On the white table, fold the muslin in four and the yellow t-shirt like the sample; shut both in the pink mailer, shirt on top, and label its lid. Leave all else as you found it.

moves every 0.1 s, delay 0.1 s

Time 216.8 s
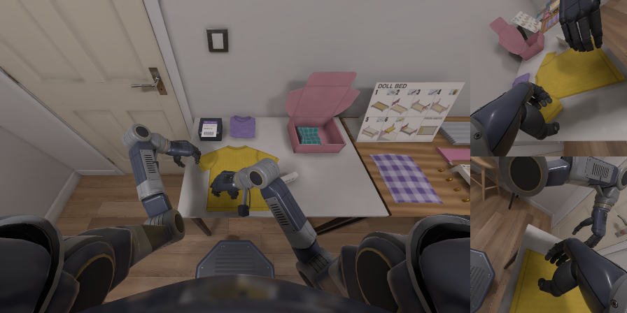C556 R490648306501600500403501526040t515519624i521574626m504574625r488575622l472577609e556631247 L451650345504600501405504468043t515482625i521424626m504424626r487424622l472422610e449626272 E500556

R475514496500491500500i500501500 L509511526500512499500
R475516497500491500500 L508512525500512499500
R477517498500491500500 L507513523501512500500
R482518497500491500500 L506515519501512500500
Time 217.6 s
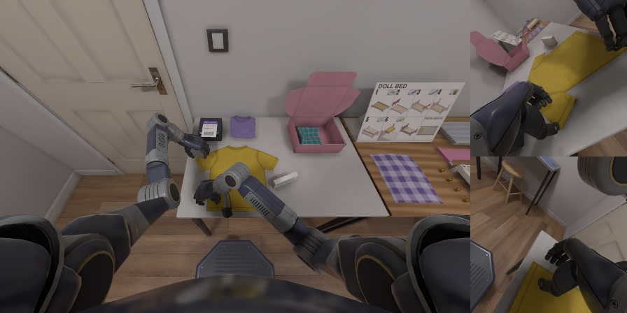C556 R474663304502600500400502501040t515519624i521575626m504574625r488575622l472577609e556630259 L456664361506600499400506501043t515482625i521424626m504424626r487424622l472422610e445614292 E500556

R501515499 L500515499
R501511500 L500510499
R501507500 L500506499
R501503499 L501503499
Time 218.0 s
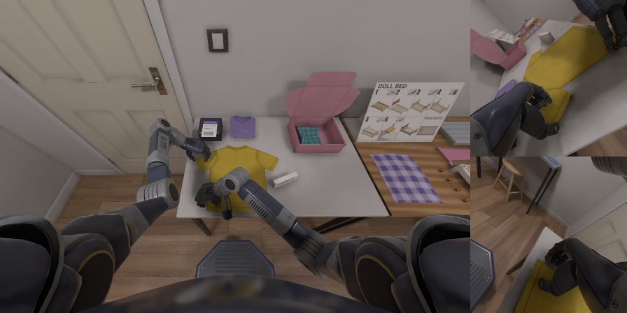C556 R474670304502600500400502501040t515519624i521575626m504574625r488575622l472577609e556630257 L456670361505600500400505501043t515482625i521424626m504424626r487424622l472422610e445614292 E500556

R500501499500499500500
hold
hold
hold
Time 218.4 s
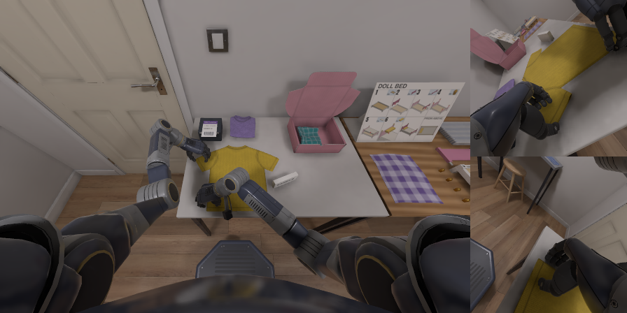C556 R474670304502600500400502501040t515519624i521575626m504574625r488575622l472577609e556630257 L456670361505600500400505501043t515482625i521424626m504424626r487424622l472422610e445614292 E500556

R501501499 L500501499
R501502499
R501502499 L500501499
R500502499 L501501499
R500503499 L501501499
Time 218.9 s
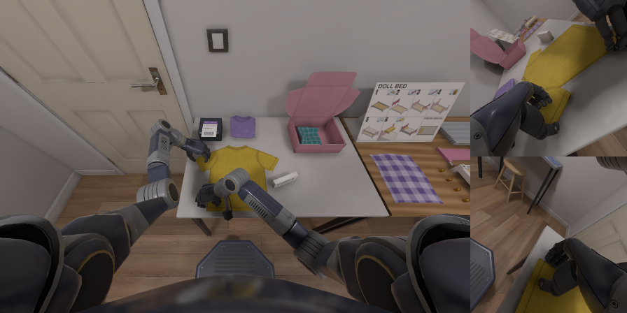C556 R474671304502600500400502501040t515519624i521575626m504574625r488575622l472577609e556630257 L456671361505600500400505501043t515482625i521424626m504424626r487424622l472422610e445614292 E500556

R501503499
R501503499 L500501499
L500502499
R501504499
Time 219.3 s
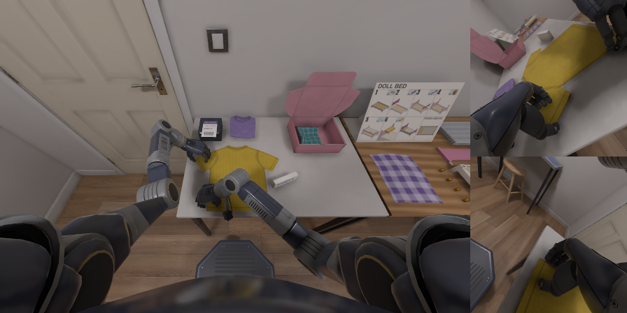C556 R474672304501600500400501501040t515519624i521574625m504574625r488575622l472577609e556630257 L456671361505600500400505501043t515482625i521424626m504424626r487424622l472422610e444614292 E500556

hold
Rt500500501
Rr500498500l500497500 L501502499t500498500i500501500m500501500r500504500l500503500
Rt500505500i500497500m500498500r500494500l500494500 Lt500499500m500502500r500501500l500501500
R502504499t501512498i500493499m500496499l500494500 L502502499m500501500r500503500l500502500
R503504499t502521495i500488498m500494499r500496500 L503502499t501490498i500505499m500503499r500504500l500505500
R504503499t502521495i499488498m500494499r500497500l501497500 L503502498t501481496i500509498m500505498
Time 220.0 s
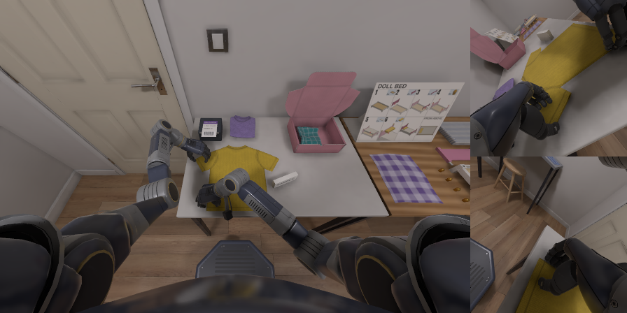C556 R474672304502600500400502501036t515522624i521573625m504572625r488570622l472572609e556630257 L456671362505600500400505501043t515483625i521425626m504425626r487426622l472424610e444614293 E500556

Rt502521493i499487497m500492498r500496500l501496500 L503501498t502471493i499514497m501507498r500503500
R503502499t501512496m500493499r500495500l500495500 L503501499t502474492i499514497m501508498r500503500l501503500
R503502499t500503500i500495500r500495500l500495500 L503501499t502484495m500507499r500505500l501504500
R503503499t500499501i500497500r500496500l500496500 L503500499t500496499m500506499r500506500l500506500
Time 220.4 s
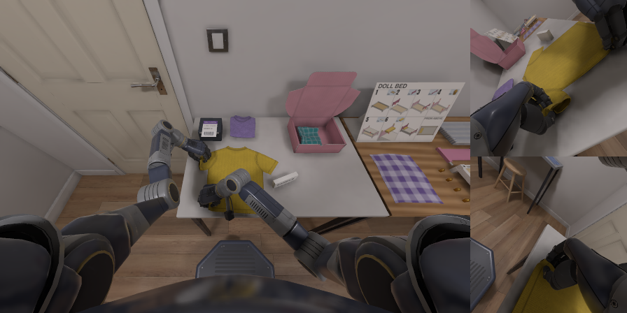C556 R475672304502600500400502501003t517544619i520560623m504564623r488565622l473567609e556630255 L457672361505600500400505501005t517456618i520439623m504432623r487431622l472429610e445614292 E500556

R503503499t499497502i500498500m500499501r500496500l500496500 L503501499t499503502i500503500m500503501r500506500l500506500
R504504499t499496502i500498500r500496500l500497500 L503502499t499505503i500502501r500505499l500505499
R505504499t499496502i500499500l500497500 L503502499t499507503i500500501
Rt500498501i500498500m500499500 L503503499r500503500l500503500
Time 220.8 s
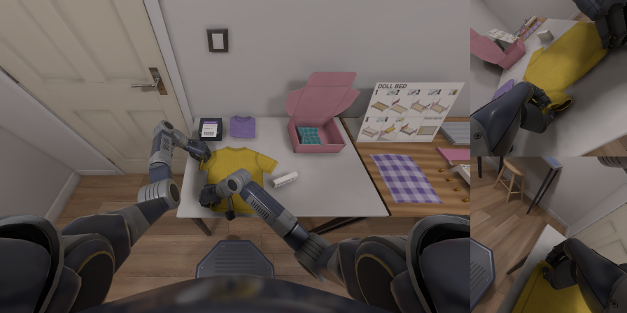C556 R475672304501600500400501501004t516542621i520560624m504562624r488560622l472562609e556630255 L458672361505600500400505501002t516457620i520441623m504438623r487438622l472436609e445614292 E500556

R504505499t500502500i500496500m500498500r500499500l500498500 Lt500504502r500503500
R504504499500500499500t500504499i500495499m500498500 L503503499t500502501m500499501l500502500
R505505499t501512495i500490497m500496499r500499500 L503503499t500497500i500500501m500500501
R505505499t502515493i500488496m500494498r500498500l500499500 L503503499t500492497i500503499m500502500
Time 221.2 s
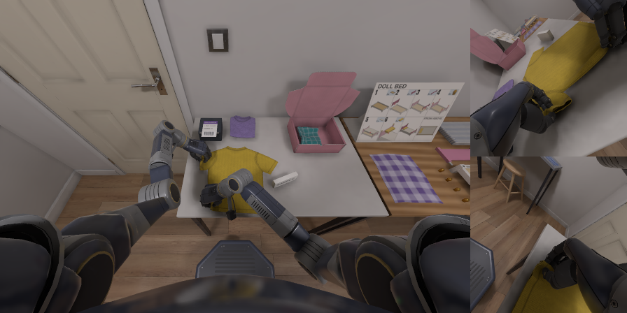C556 R476672305501600500400501501003t516542621i520560624m504560624r488558622l472560609e556630255 L459672362505600500400505501006t516461622i520442623m504439623r487441621l472439609e446614292 E500556

R505504499t502515493i500488496 L504503498t501485494i500507498m500504499l500501500
R505504499t502516493i499487496m500496499l500499500 Lt502483492i500508497m500504499r500501500
R505504498t502517492i499486495m500495498r500499500l500498500 L503503498t502482491i500509497m500504499l500501500
Rt502518492i499485495r500498500 L503502498t502481491i500510497m500504499r500501500l500501500
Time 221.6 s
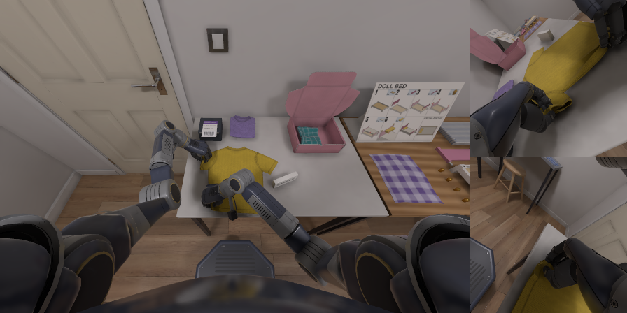C556 R477672304501600500400501501000t516545620i521559624m504557624r488556622l472559609e556631254 L460672361505600500400505501000t516458621i520444623m504442623r487442621l472440609e446615292 E500556

R505505499i499484494m500494498l500498500 L504502498t502480491r500501500l500501500
R505505499t503518491 L504503499i499511497m500503500r500502500l500502500
R505504499t503519491i500483494r500498500l500499500 L504503499t502479490i499512496m500503499r500502500l500502500
Rm501494498l500499500 L504503499m500504499r500502500l500502500
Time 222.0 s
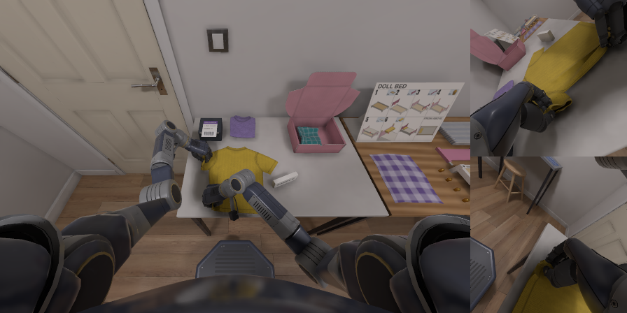C556 R478672304500600500400500501000t516545621i520559625m504556624r488555622l472556609e556631253 L461672362505600500400505501000t517458621i521444623m504445623r488444621l472442609e446615292 E500556

Lt502478490i499513496r500502500l500502500
Rt502520490i498483494m501493497r500499500l500498500
R502505498m500493497 L501503498t502477489i499513495m500504499
Ri498482494 L501503498t503476489i500514495r500502500l500502500
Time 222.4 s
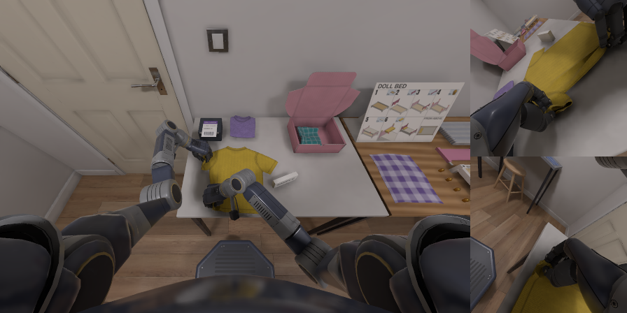C556 R478672305501600500400501501000t517545621i522559625m505556624r488553622l472555609e556631253 L462672362506600500400506501000t516458622i520445624m504446623r488446621l472444609e447615292 E500556

Ri499482493m500493497r500499500 Lm500505498
Rt503521489 Lt503475488
R502505499r500498499l501499500 Li499515494r500501500
Li498515494r500501500l501501500
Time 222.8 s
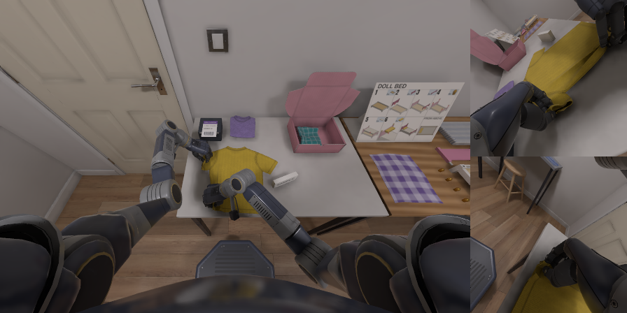C556 R478672304501600500400501501000t516545621i522558625m504555624r488552622l472554609e556631253 L462672362506600500400506501000t517458623i522445625m504447623r487448621l472446609e447615292 E500556

Rt502519491i498484494 Lt501477490i498514495m501504499
Rt501515494i499486495m500495498 L501502498t501481492i498511496m501502500
R503504499t501512496i499488496m500496499 L501500499t501484494i499510497r500501500l500501500
R502503500500500500500t501510496i500489496 L501497499500500501500t500485495
R502502499500500501500t501509496i499489496r500499500 L502493498500500502500t500487495i499509497r500501500l500501500
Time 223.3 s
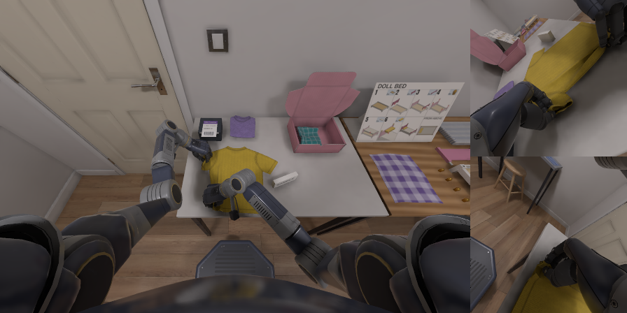C556 R478672304501600500400501501000t516544622i521558626m504555625r488551621l473553609e556631253 L462671361505600500400505501000t517458623i521445625m505447624r487449621l473447609e447615292 E500556

R503500499501500502500t501508497i499489497l500499500 L503489498500500502500t500488495r500501500l500501500
R503498498501500502500t500507497i499490497m501497498 L504486498500500502500m500502500r500501500
R502496498500500502500t500507498 L505485498500500502500t500489496i500508497
R502495499500500503500i499491497m500497499 L506486499500500502500t500489496
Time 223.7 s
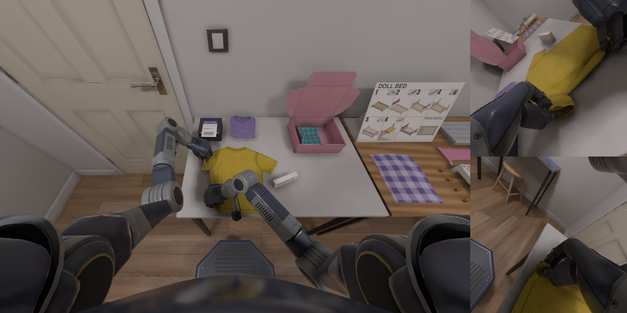C556 R479671304498600500400498501000t516543622i521558626m504555625r488550621l473552609e556631250 L463667361503600500400503501000t516459624i520445625m505447624r487450621l472448609e448616290 E500556

R502495499500500504500t500507498 L507486499499500503500
R502496499500500504500 L508485499499500504500t500490496
R503496499500500505500 L510485500500500505500
R504496499500500507500r500499500 L514485499500501506500m500501499
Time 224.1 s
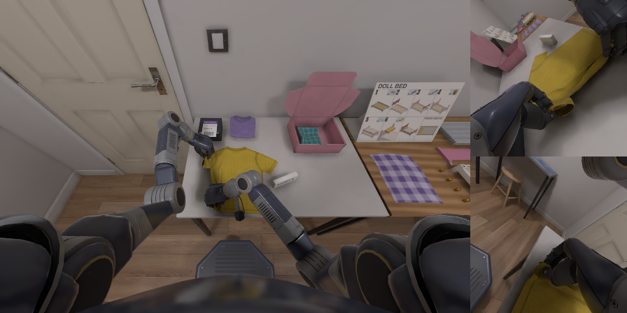C556 R479669304493600500400493501000t516543623i521558626m504555625r488550621l473552609e556631247 L465661361498600499400498501000t516459624i521445625m505448625r487450621l472449609e450616290 E500556

R505496499500500508500 L517485499500501507500
R505496499500500508500 L518486499500500507500i499507498
R506497499500500507500 L518489499500500507500
R506498499500500507500 L518493499500500507500
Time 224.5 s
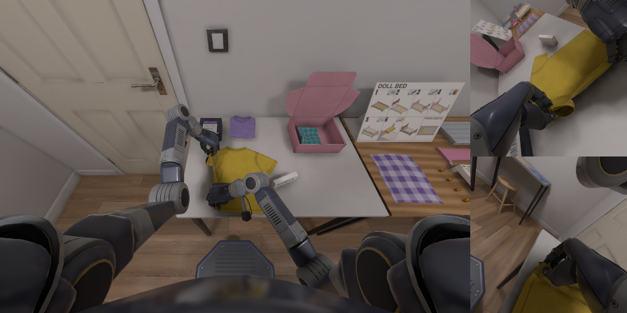C556 R481667304482598500402482501000t516543623i521558626m504555625r488550621l473552609e555631242 L472655361488599499401488501000t516459624i521445625m505448624r487450621l472449609e453615291 E500556

R505499500500500508500 L519496499501500507500
R505500499500500508500 L520499499501500506500
R506500499500500508500 L520500499500500506500t500490497
R506500498500500508500 L520501499500500507500
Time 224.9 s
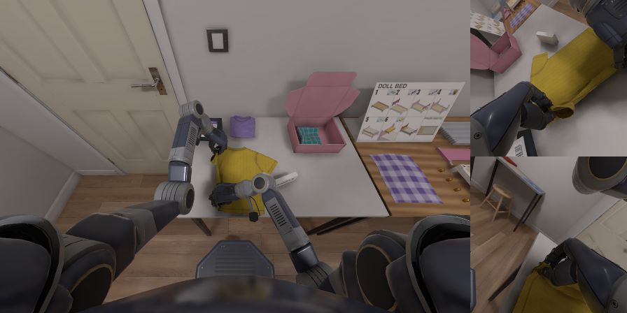C556 R483667304470595500405470501000t516543623i521558626m504555625r488549621l473552609e554631237 L479653361478598500402478501000t516459624i521445626m505448624r487450621l472449609e457614291 E500556

R507500499500500508500 L520501499500500507500
R507500499500500508500 L520501498500500506500r500501500l500501500
R506500499500500508500 L519502499501500506500t500490496
R505501499500500507500 L518504499501500506500
